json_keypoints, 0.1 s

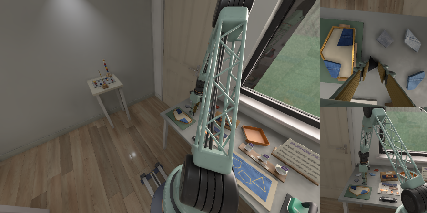R 456 -559 27, 0 0 -100, -6 -100 0, 38. Base. Camera 47 161 808, 59 -43 -68, -59 -80 0
{"arm": {"points": [455.8, -558.7, 147.2, 457.4, -530.1, 27.2, 454.1, -587.5, 27.3]}, "base": [0.0, 0.0, 0.000]}

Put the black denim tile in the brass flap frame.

{"arm": {"points": [455.8, -558.5, 147.3, 457.4, -530.0, 27.3, 454.1, -587.2, 27.3]}, "base": [-0.1, 0.0, 0.000]}
